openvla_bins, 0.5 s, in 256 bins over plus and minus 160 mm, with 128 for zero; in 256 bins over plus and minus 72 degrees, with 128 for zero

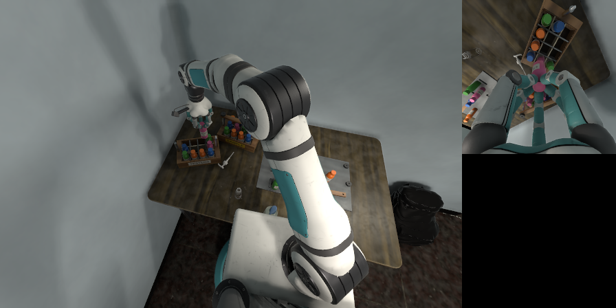R -129 -137 834, 0 52 86, 33 -81 49, 18, tips 0 -17 146, 16 -5 146, 10 14 146, -10 14 146, -16 -5 146. Base. Camera 923, 0 -52 -86

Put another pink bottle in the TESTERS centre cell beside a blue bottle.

76 146 162 127 143 154 5 128 128 128 128 128 128 128 128 128 128 128 128 128 128 128 128 128 128
